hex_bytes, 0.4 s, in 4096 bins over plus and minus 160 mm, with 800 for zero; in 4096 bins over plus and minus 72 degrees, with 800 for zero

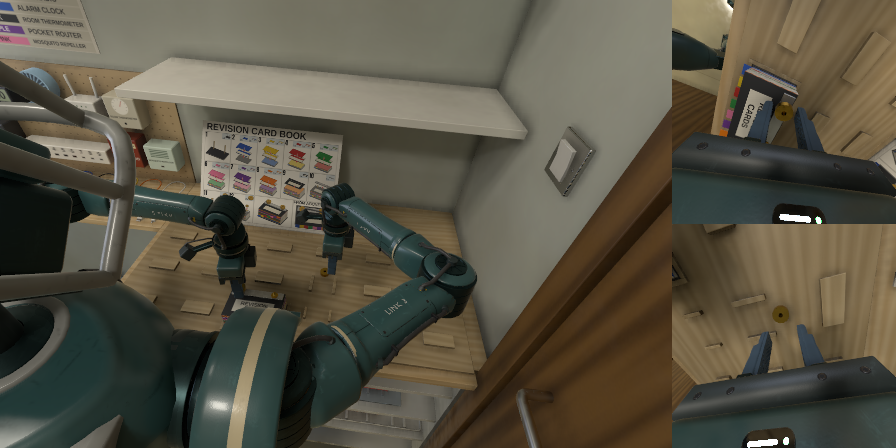R 30 645 589, 0 100 -1, 12 1 99, 36. L -184 617 484, 0 100 0, -9 0 100, 32. Base. Camera 700, 4 65 76, 100 -6 0

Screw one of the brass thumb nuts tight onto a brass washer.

800800800800800800AB3800800800800800613B5C800800800
